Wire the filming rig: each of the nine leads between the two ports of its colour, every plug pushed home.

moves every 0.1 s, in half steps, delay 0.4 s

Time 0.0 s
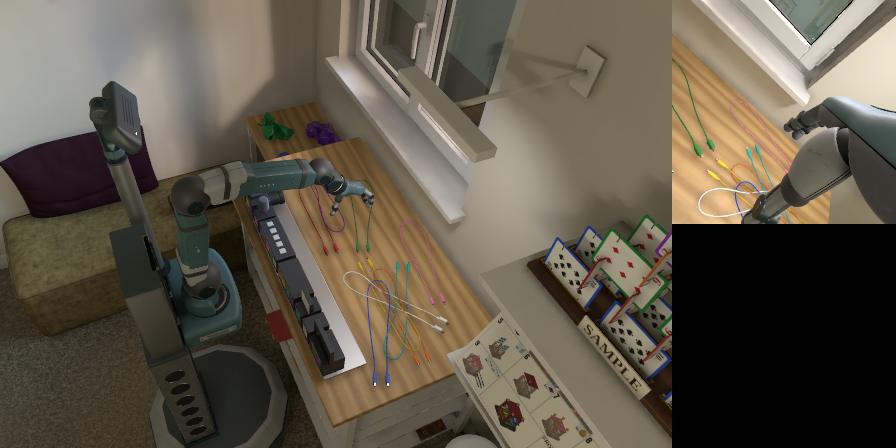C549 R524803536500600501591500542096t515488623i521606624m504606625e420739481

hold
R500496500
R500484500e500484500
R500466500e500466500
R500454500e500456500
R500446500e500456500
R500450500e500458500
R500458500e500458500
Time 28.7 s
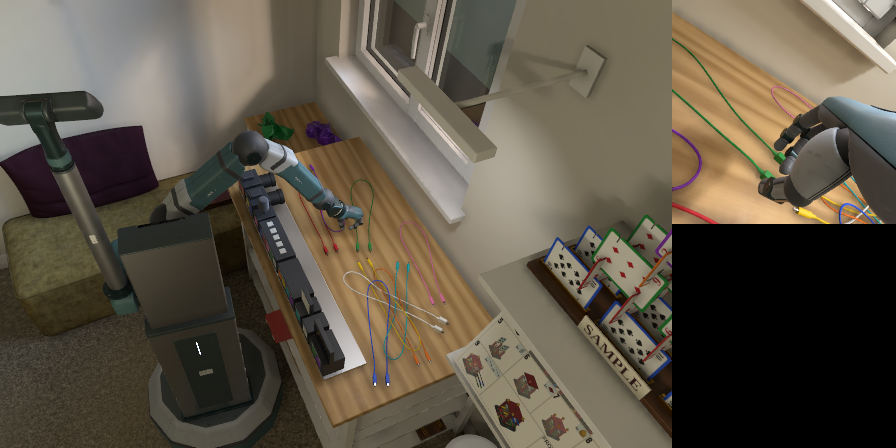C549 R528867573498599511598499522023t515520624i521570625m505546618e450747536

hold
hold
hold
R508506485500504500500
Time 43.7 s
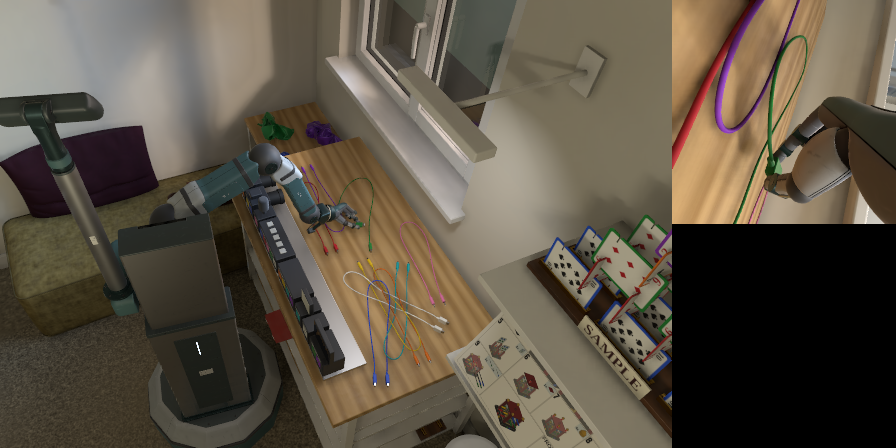C549 R536882592580557483521499598009t511526624i516554625m506545563e457769552

R443410523500492503500
R424436532501488502500
R405466541501484502500
R391486545500482503500
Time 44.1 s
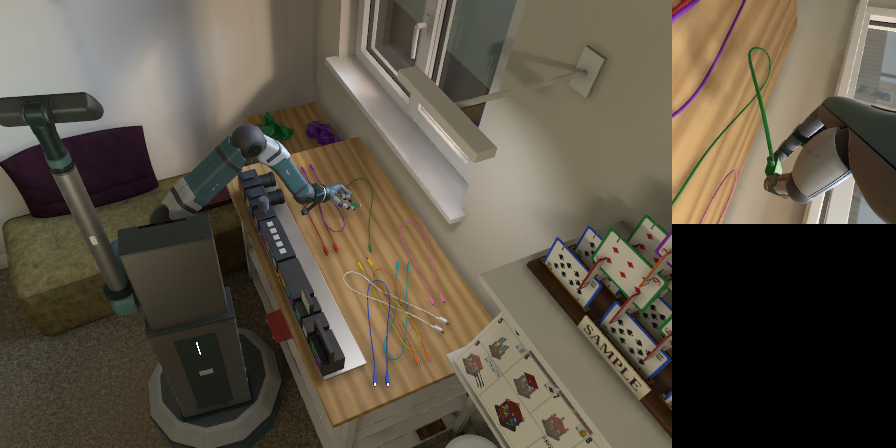C549 R530860594580558486518499598009t511526624i517554625m506545563e445748548

R382496548500480503500
R381498549500478503500
R380498552500476503500
R379498553500476503500
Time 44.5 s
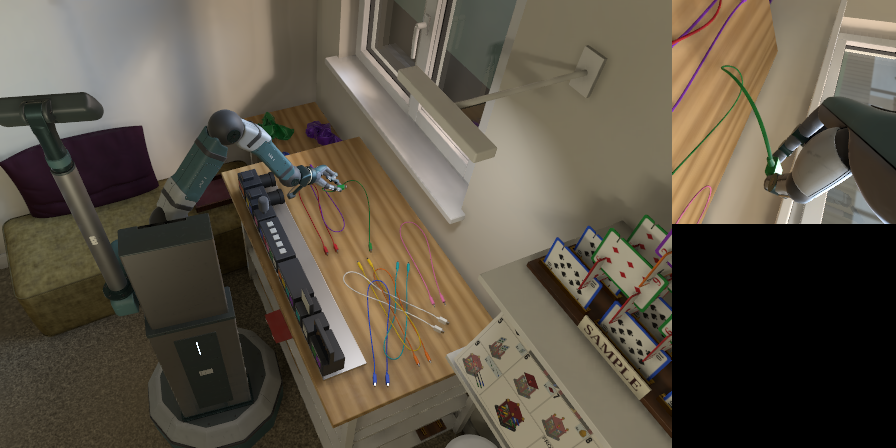C549 R516843600581558492510499599009t511526624i517554625m506545563e432735546

R379498553500474503500
R379498550500474503500
R380496552500474503500
R383490549500474503500
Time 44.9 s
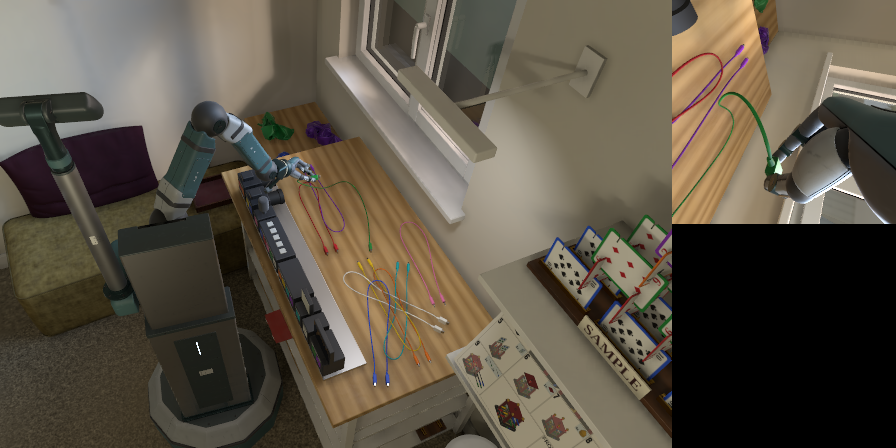C549 R488841612580560506492500600008t511526624i517554625m506545563e421730548

R395482544500476503500
R410476540500480503500
R433476530500486503500
R456482520498490501500
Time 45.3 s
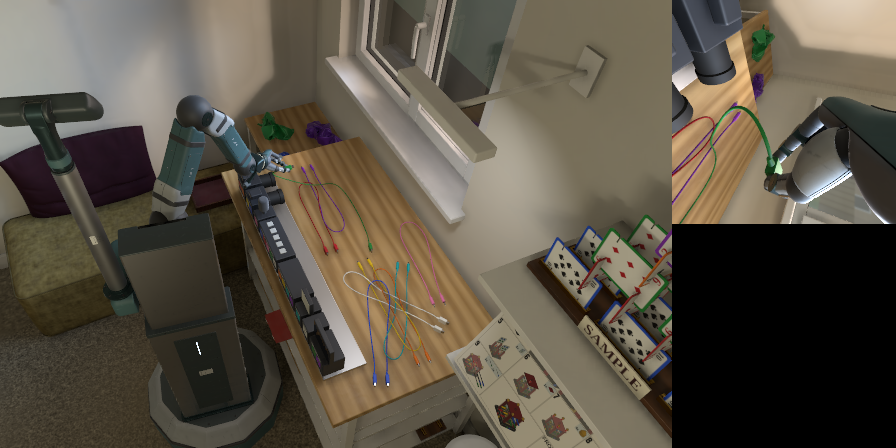C549 R466841621577561519476500597008t511526624i517554625m506545563e411727549

R478490511
R491496505
hold
hold
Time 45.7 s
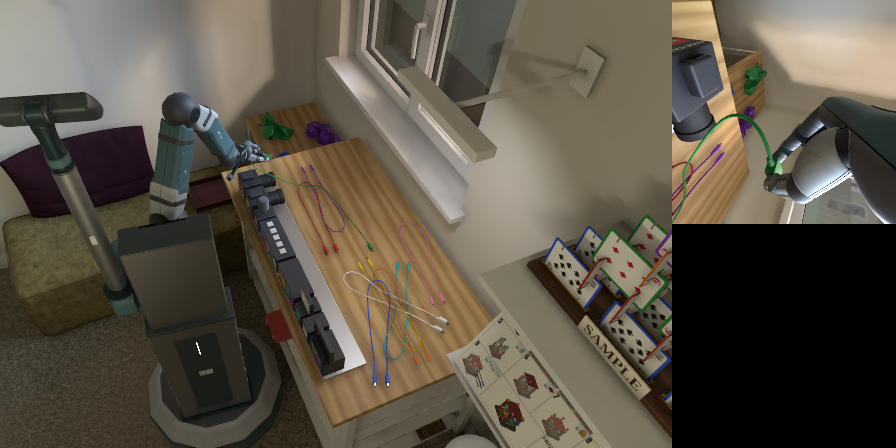C549 R444836631572563531460500592008t511526624i517554625m506545563e403724547

R498500501500500500500
hold
hold
B495500500
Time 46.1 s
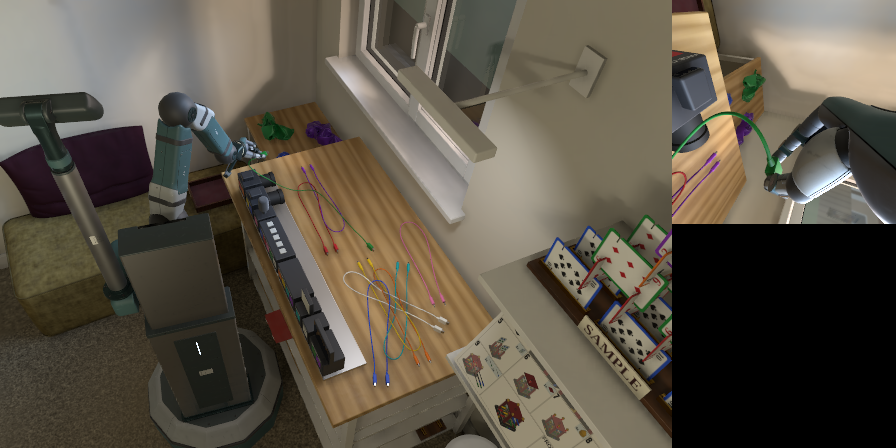C549 R441835632571563533458500591008t511526624i517554625m506545563e402724546

B486500500
B475500499
B465500499
B457500499
B449500500
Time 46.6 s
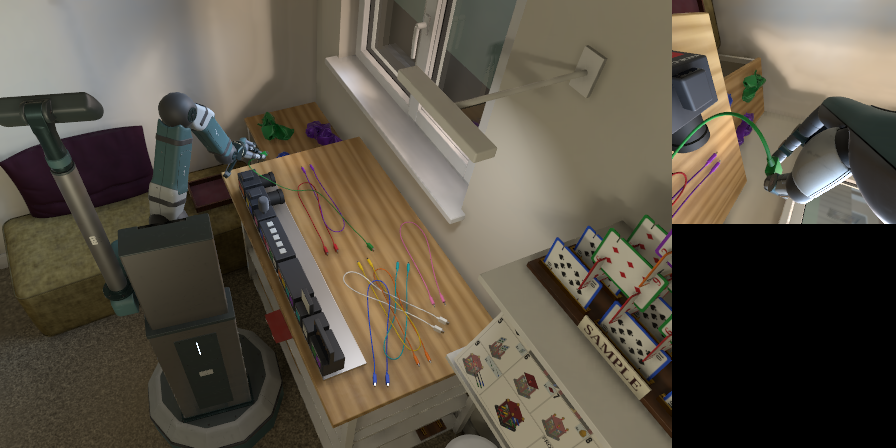C549 R441835632571563533458500591008t511526624i517554625m506545563e402724546

B443500500
B438500500
B434500500
B432500500
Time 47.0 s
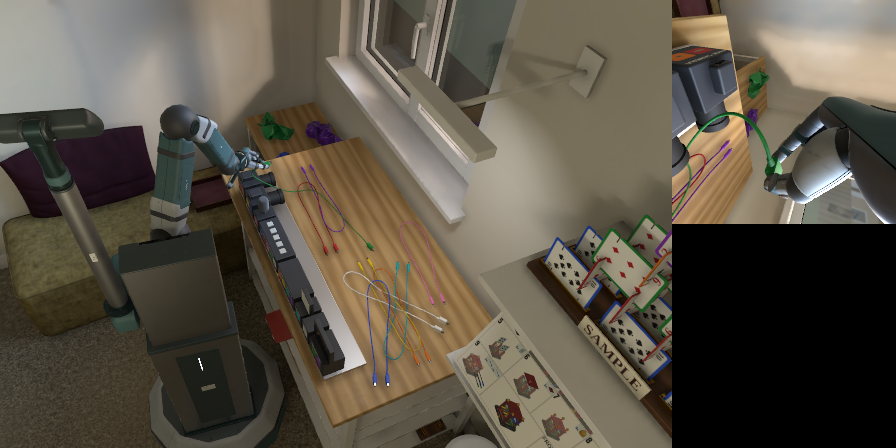C549 R446835616571563532458500591008t511526624i517554625m506545563e406724533

B431500500
B432500500
B436500500
B440500500
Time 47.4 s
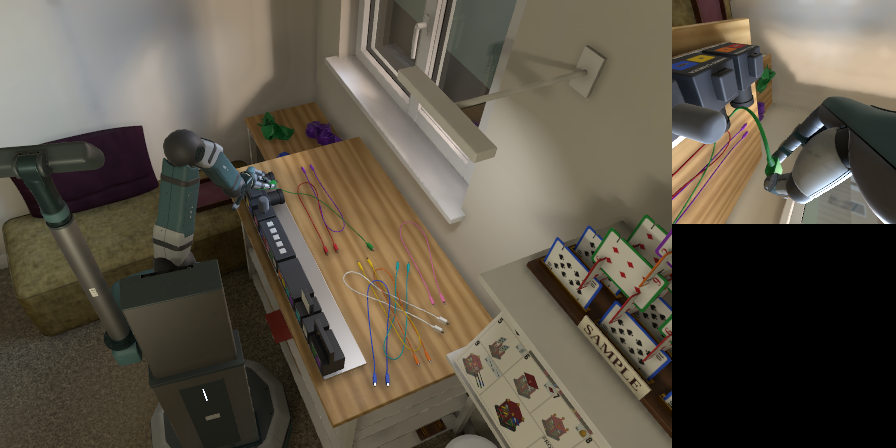C549 R454835590571563533458500591008t511526624i517554625m506545563e414724507

B445500500
B453500500
B461500500
R500502503 B469500500
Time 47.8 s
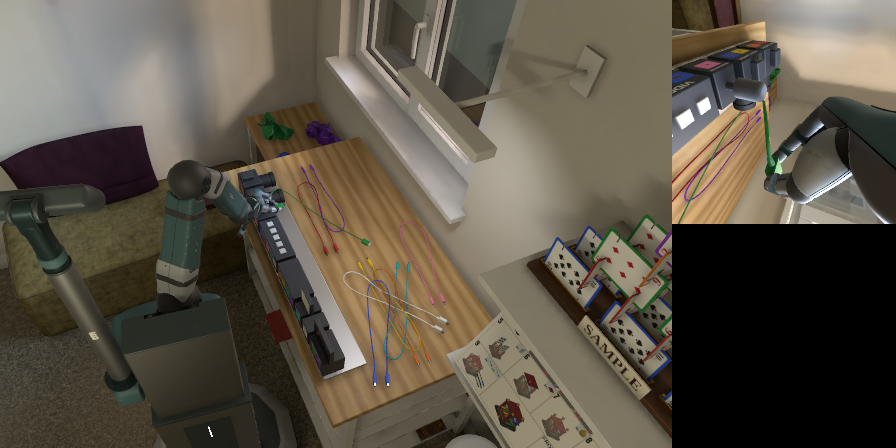C549 R463835562570563533458500591008t511526624i517554625m506545563e423724479

B479500500
B489500500
hold
hold
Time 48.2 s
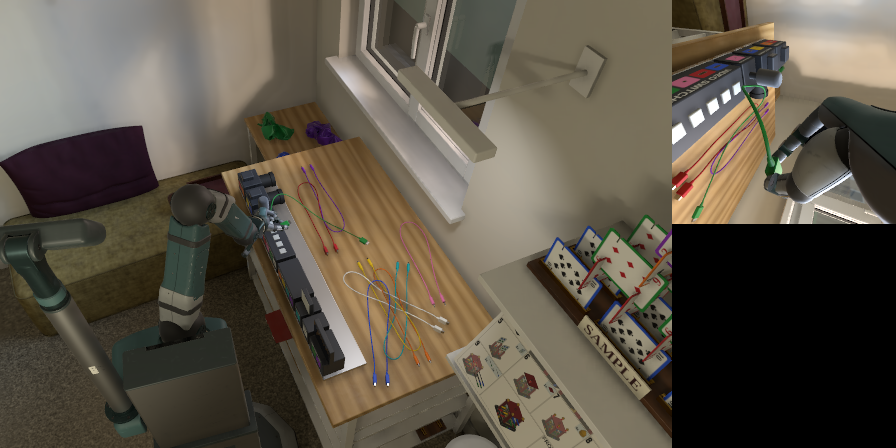C549 R469835543570563533458500591008t511526624i517554625m506545563e429724459

hold
hold
R486514499501498502500
R470536500500496503500
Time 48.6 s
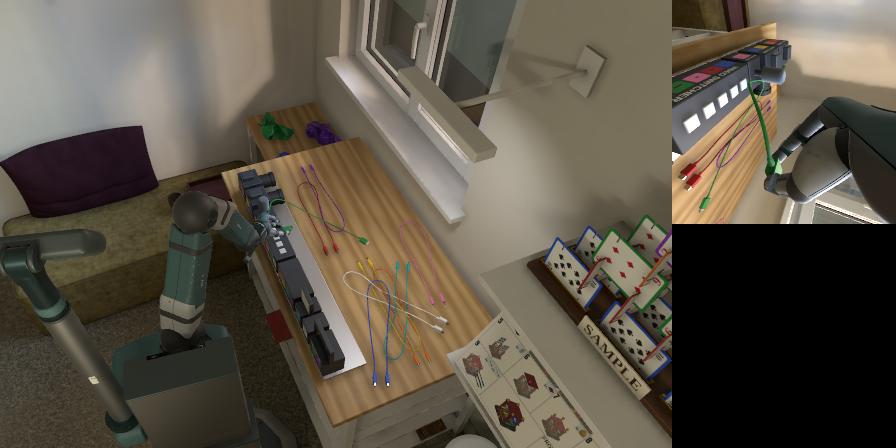C549 R470835539571563533458500591008t511526624i517554625m506545563e431724453

R449562500499494508500
R432582498500496516500
R422592499503496521500
R418594500501498523500
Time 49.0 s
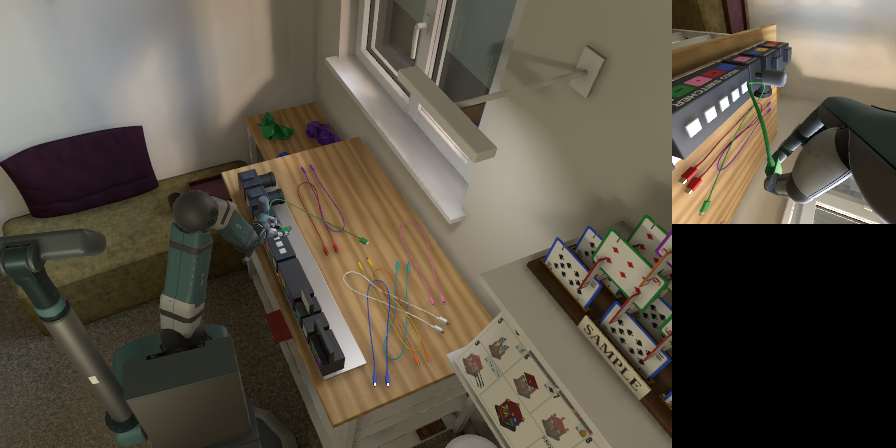C549 R468837539570563534457499590008t511526624i517554625m506545563e431724454

R423592501500496518500
R435584501501494513500
R460574506
R485560508500498503500t506522494i503482492
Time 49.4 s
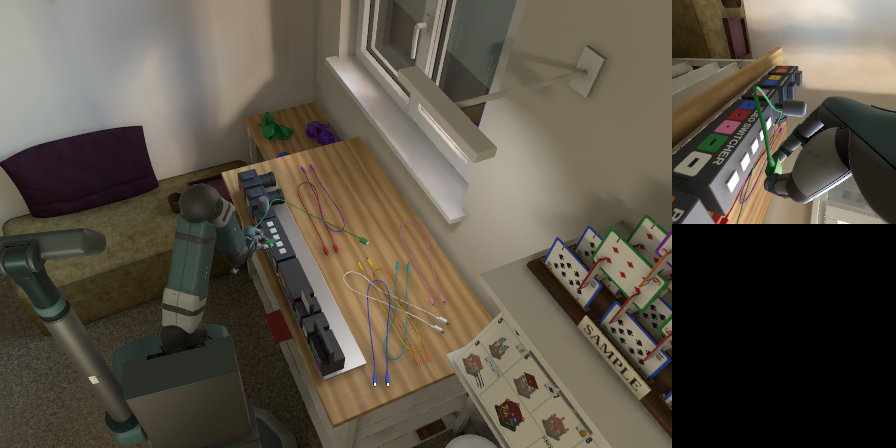C549 R453855539561571536455493589008t511526624i517554625m506545563e431731467

R502544509
R508526506500502500500
R505512503
hold
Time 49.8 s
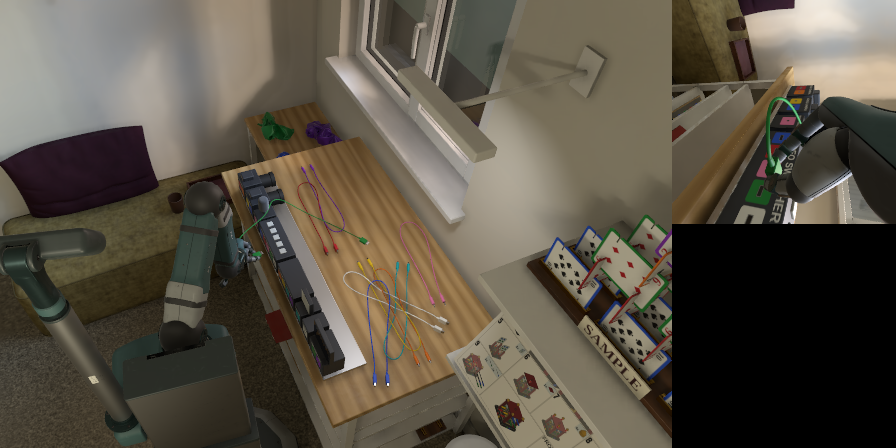C549 R443873540554575538453490588008t511526624i517554625m506545563e429744482

R500500500
hold
Rt506520495i501483493m500501499
R507500502503502500500t506519495i500485494
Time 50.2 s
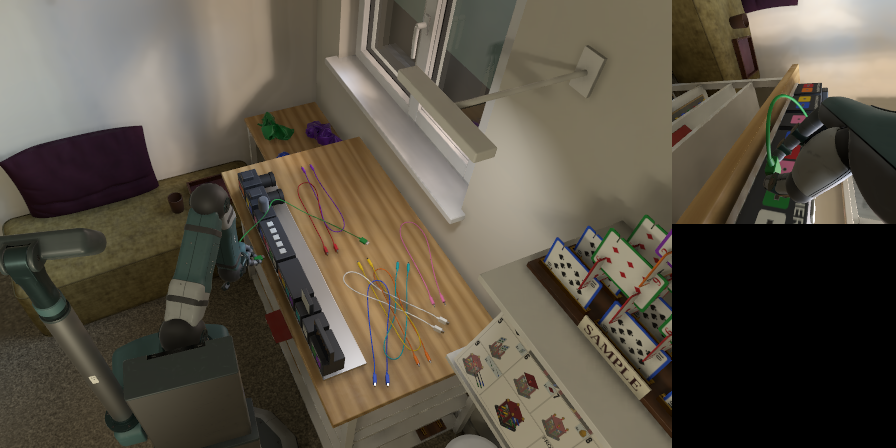C549 R444878541554576537454490588008t511527624i518555626m506545563e430751487

R511502504506504500500t506517495i501486494
R514502504508504501500t505516496i502486495
R514502504508504501500t503515496i502487495
R510502502
Rt502514497
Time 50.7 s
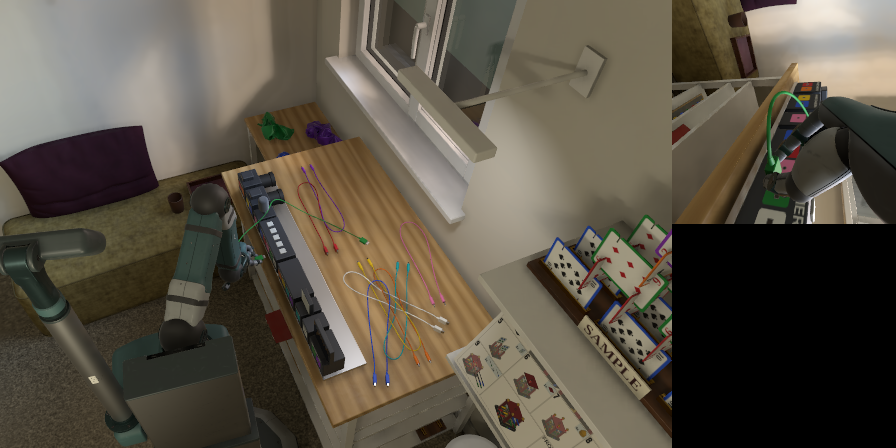C549 R445878541554575538455488588009t513526624i516555626m506545562e430751487

hold
Ri502487495
hold
hold
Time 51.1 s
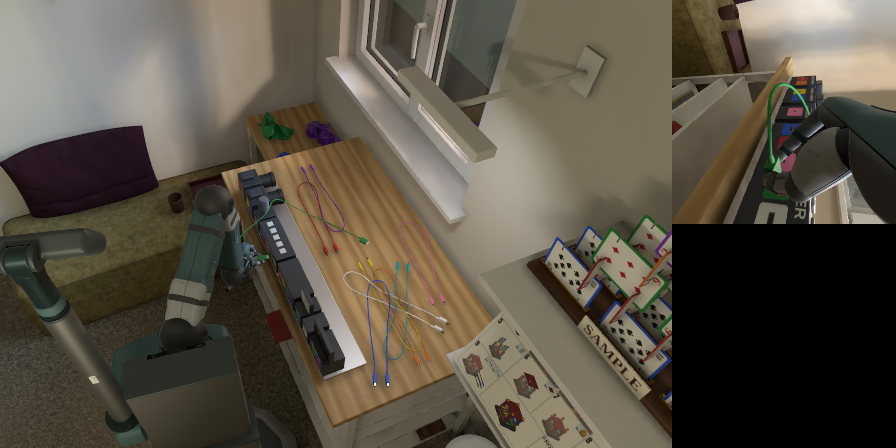C549 R447878542555574540457485589009t514527624i516556626m506545562e432753489

R503500503493496495500t501514497
R507500505486494491500
R509500508485492489500
R511500509486494491500
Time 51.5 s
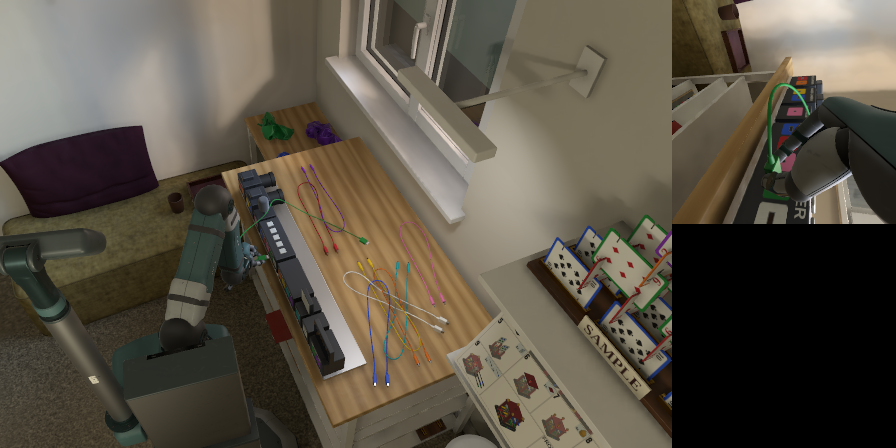C549 R447878542555574540457485589010t514526625i516556626m506545562e432753489

R509500508492496494500
R507500502
R507500502500502500500
R507500505
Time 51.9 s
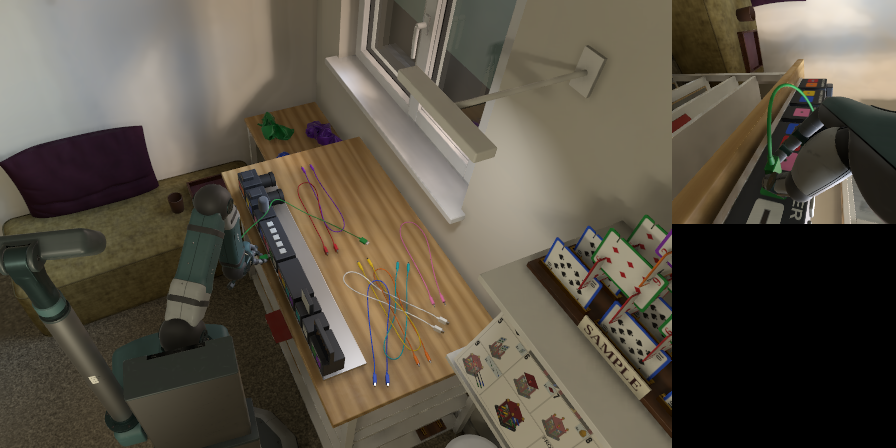C549 R448878543557573536453494588010t513526625i516556626m506545562e432752487

R507500505t501514497
R508500506
R508500506
R508500506500502500500t499514496
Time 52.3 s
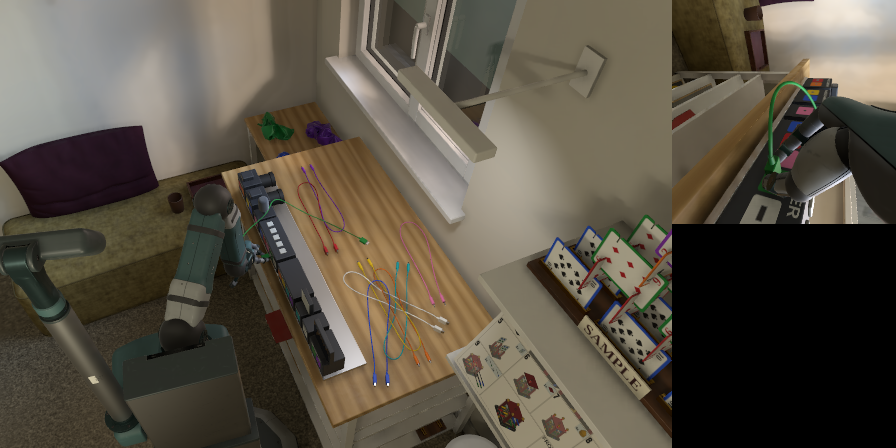C549 R450878544559573534452498587009t513526625i516556626m506545562e432751487

R508500506
hold
hold
R509500508505500496500t500518495i503483493m500499501
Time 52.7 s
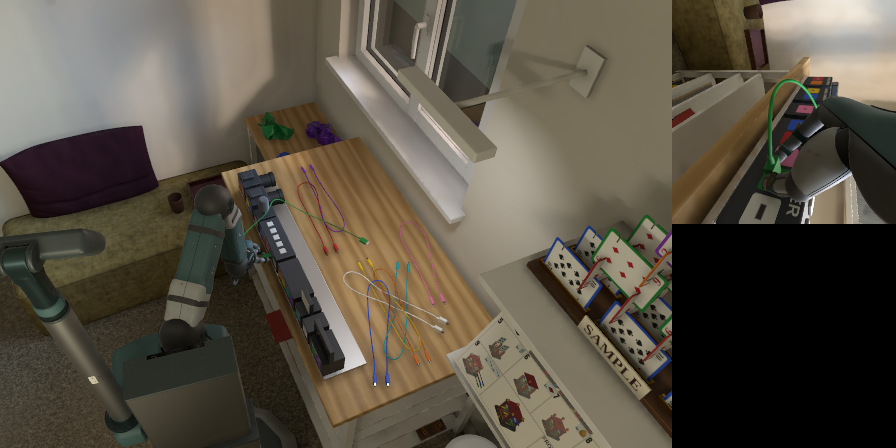C549 R451878544559573534452498588010t513526625i516555625m506545562e433751487

R512502508505498493500t501530490i505472486m500499502
R511502506t504541482i508463476
R508500506503500497500i508462476m500501500
R511500506t503540482i507462475m500500499
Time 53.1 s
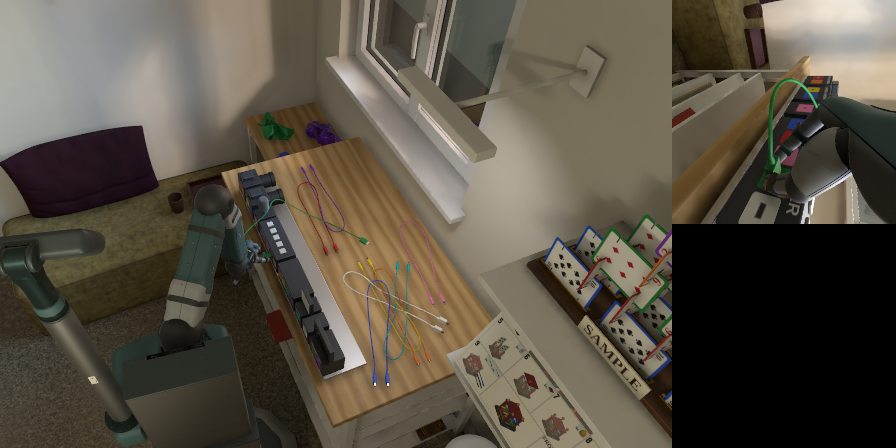C549 R451878544559573534452498588009t513526624i516555625m506545562e433751487

R514500509i507463476
R516500510500502500500t506540481m500500499
R519500510
R518502511502502499500
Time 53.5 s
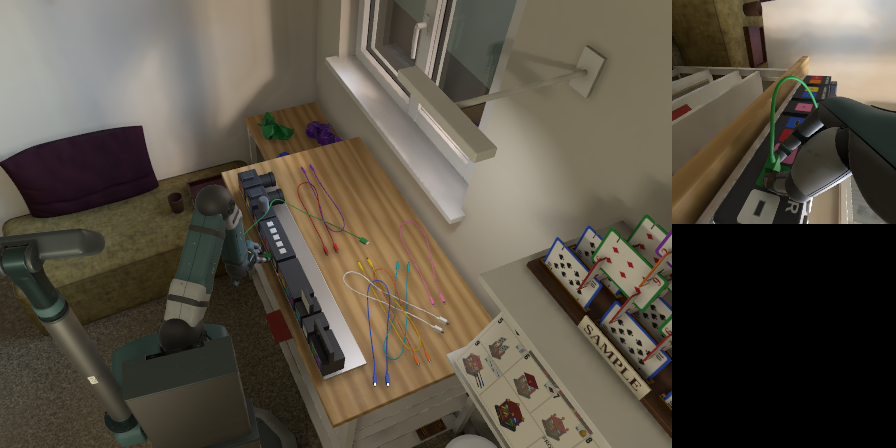C549 R452878544561571536451498587008t514528624i517555625m506545564e433752487

hold
R504502505502500499500
R498502501502498499500
R497502500
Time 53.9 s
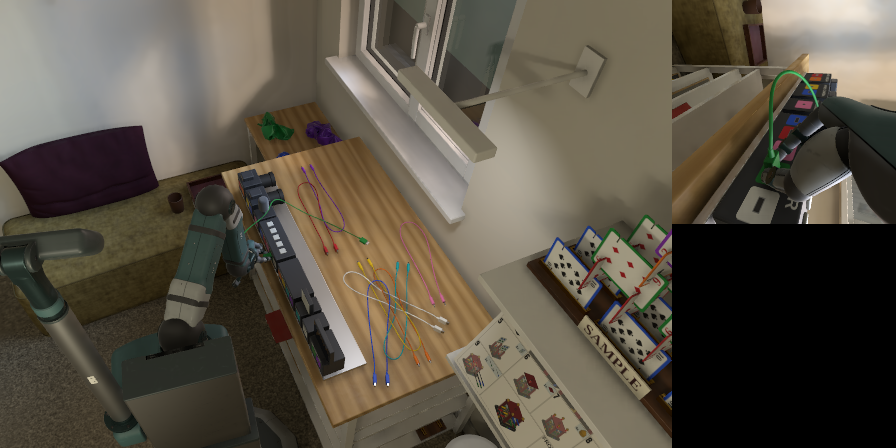C549 R453878545561571535452498588006t518530623i517558626m506545563e434752487

R498502501
hold
R500502500500500500500
R500500500 B500500500
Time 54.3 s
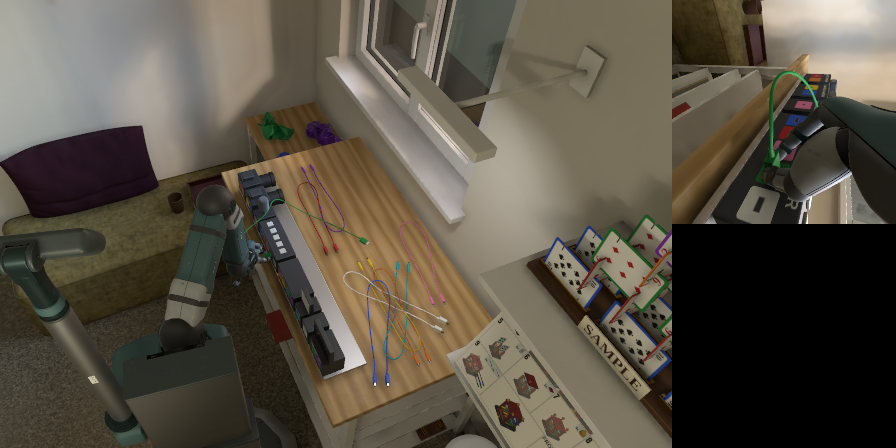C549 R453878545561571536452498588006t517531623i517558626m506545563e434752487

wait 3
Rt503532486i507464480
Rt501514496i502484494
Rt500499500i500501500
Rt500497500i500503500
R501500502t500495500i500504500
Rt499494500i499508499m500499504
hold
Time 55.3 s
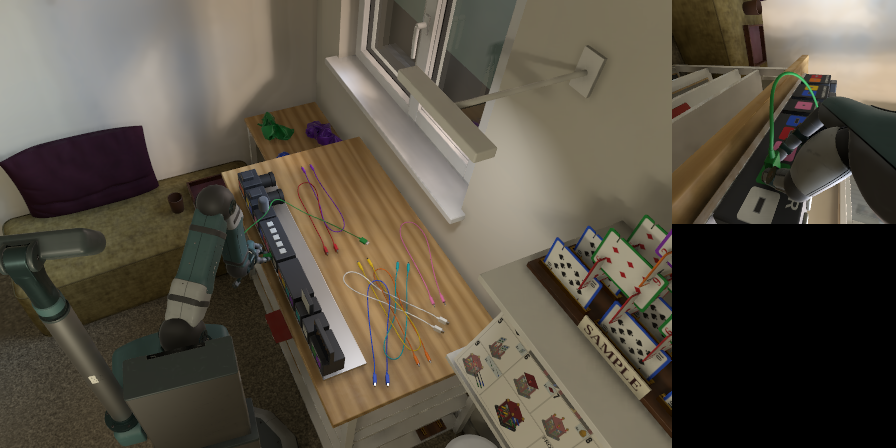C549 R452878544561571536452498587007t517530623i516559626m506545563e434752487

Rt499500501i500504499m500499508
Rt499503501m500500505
R496496498i500499500m500500504
R493490498500498500500m500500502
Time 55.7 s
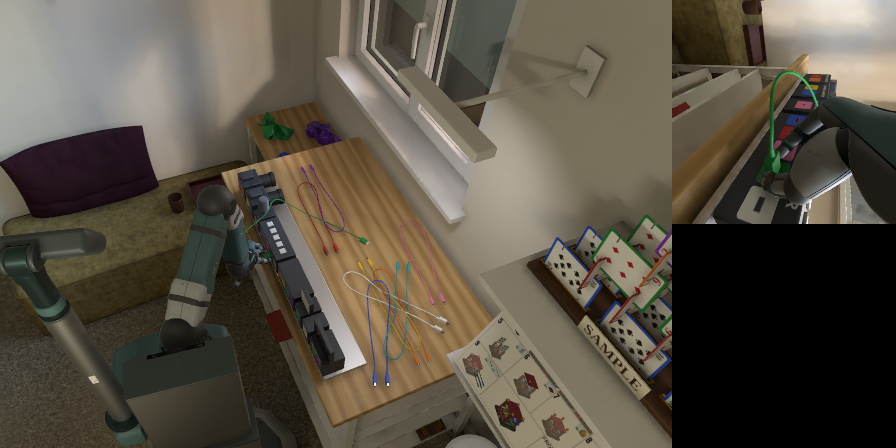C549 R453878545561571536452497587015t517525623i516565626m506544564e434752487

R490478495m500500502
R486466491500498500500m500500502
R486452491500498500500m500500502
R491438492m500500502
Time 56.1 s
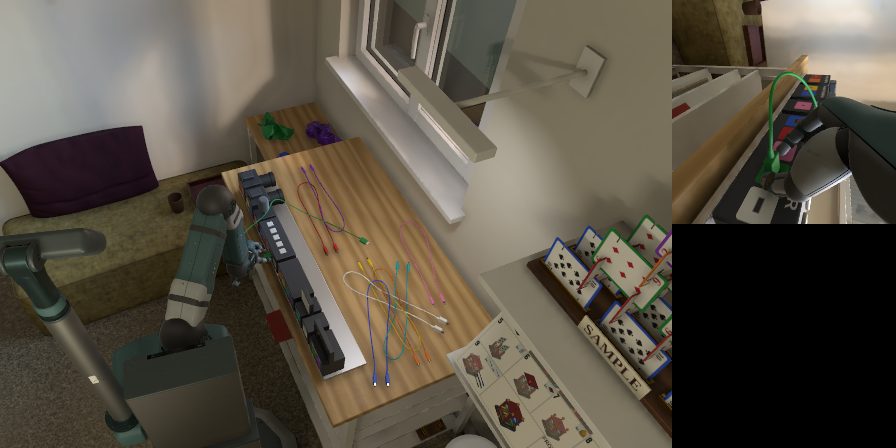C549 R452878544561571536451497587015t516526624i516568625m506544571e434752487

R508426501500506506500
R531420508498514510500
R561428518498522515500
R586442528499530520500
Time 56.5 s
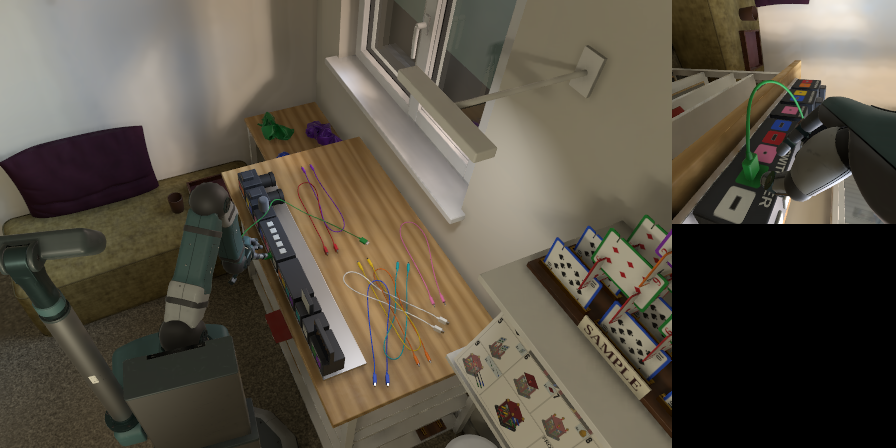C549 R450869543560571537450497586014t516527624i515567625m507544573e431745482

R605462535500536524500
R618478537498540525500
R624492538500540524500
R625496536503538524500
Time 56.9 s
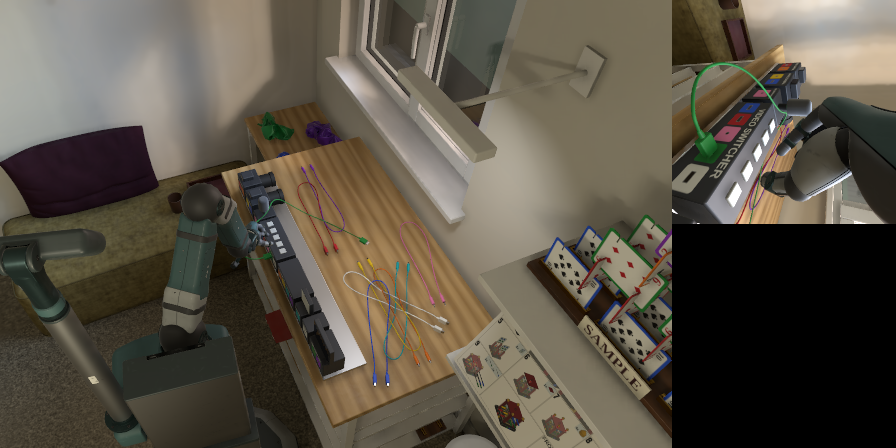C549 R458853545558576529461494592014t516527624i515567625m507544574e431733470

R627498535503538524500
R627498535504538523500
R627500535504536523500
R627500535504536523500
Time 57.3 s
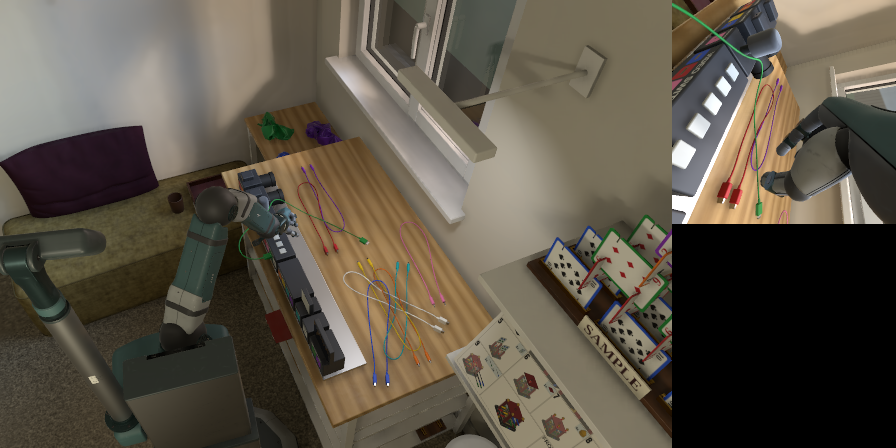C549 R483850553548587513491490599014t516527624i515567625m507544574e439734468

R623504533506534522500
R618508532506532519500
R602526528506528516500
R584546522505522512500
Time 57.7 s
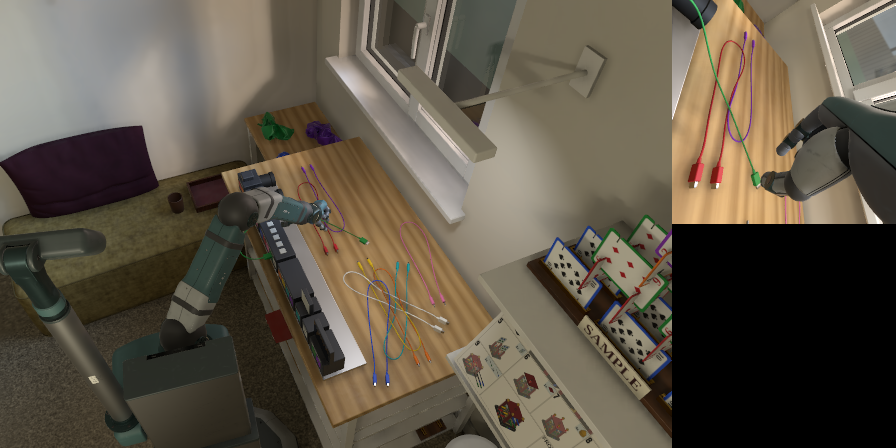C549 R509849560534594503520489597014t516527624i515567625m507544574e451743473

R563570517504514507500
R549586513503510503500
R539590511503508503500
R535586509503506503500
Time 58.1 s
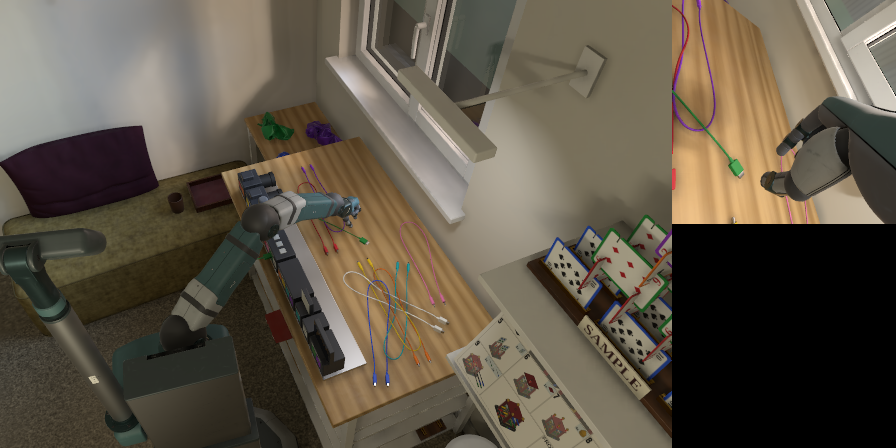C549 R531853567520598500544491590014t516527624i515567625m507544574e463758478

R525568507501504502500
R518544505503504500500
R508522503
hold
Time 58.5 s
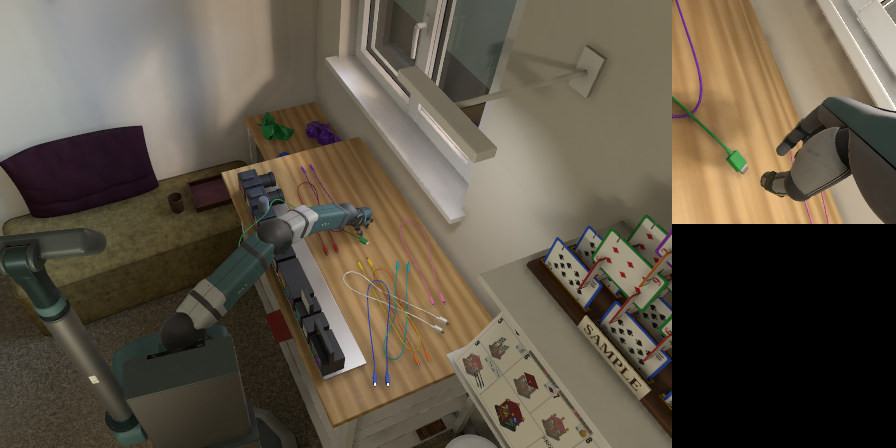C549 R541868569516599500550492586014t516527624i515567625m507544574e470778482

hold
R500500500
Rt500496500i500503500
R495506507500498500500i500504500
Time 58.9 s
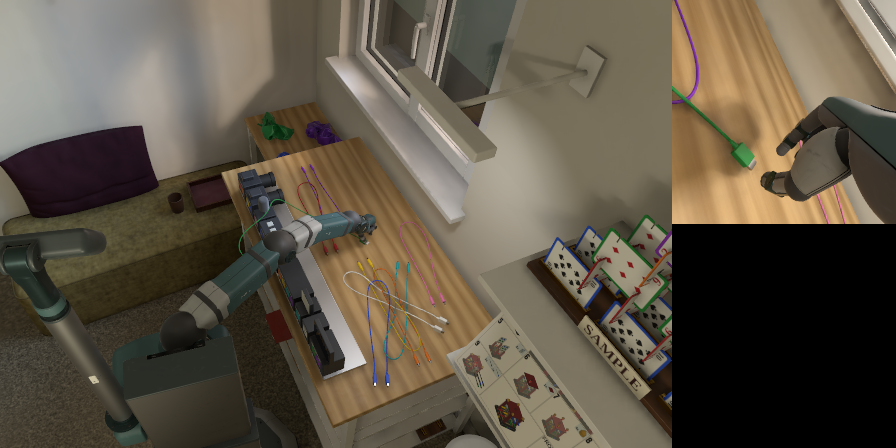C549 R545879570515599501553491584014t516527624i515567625m507544574e473791483

R492514515t500496500
R487524525500496500500
R485534529500496500500
R489534523500496500500
R493532514
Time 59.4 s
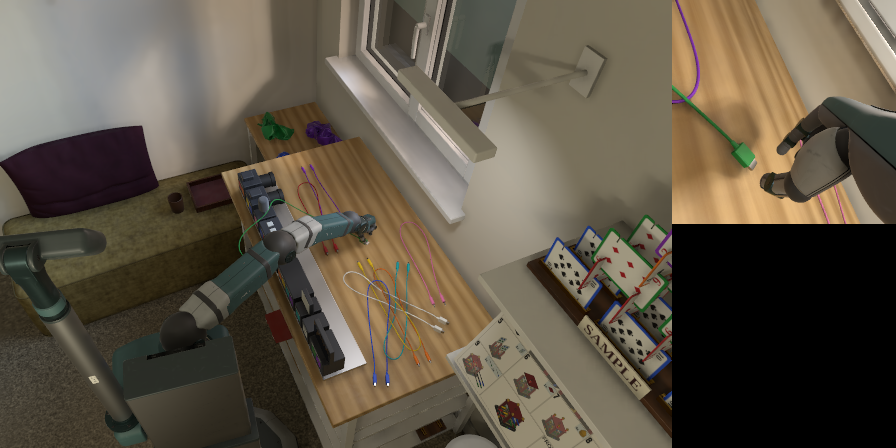C549 R545879571516599501552491585017t515524624i515569625m507544574e473792484

R497524505
R498518501
R500510500
hold
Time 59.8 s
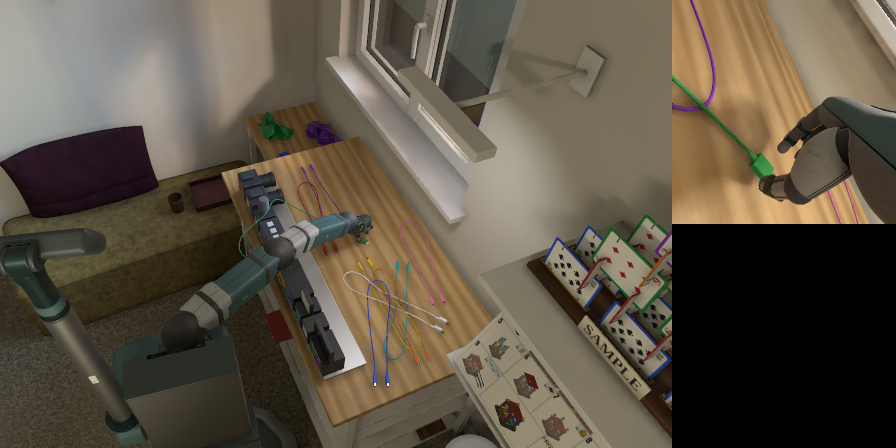C549 R542886576515599501550492586020t515522624i515571625m507544574e471802485

hold
Rt500506500i500495500
hold
Rt500506500i500495500
